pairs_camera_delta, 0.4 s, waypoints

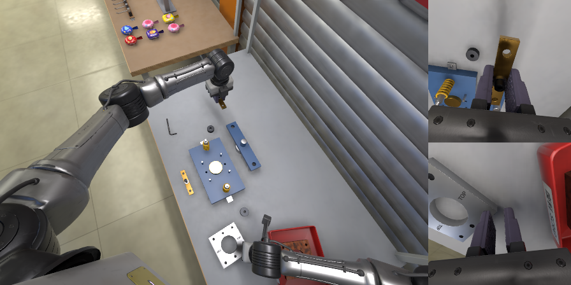R 135 369 646, 0 41 91, 99 12 -5, 16. L 20 -190 789, 0 41 91, 91 -38 17, 20. Base. Head 33 66. Camera 799, 0 -41 -91

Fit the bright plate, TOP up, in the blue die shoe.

R: position x=-74 y=-11 z=+8 rotation rx=+0.0 ry=-14.0 rz=-31.7 | L: position x=+0 y=+0 z=-1 grip=-10 | base forward=+0 left=+0 turn_left=+0.0 | head pan=-0.1 tilt=+0.0
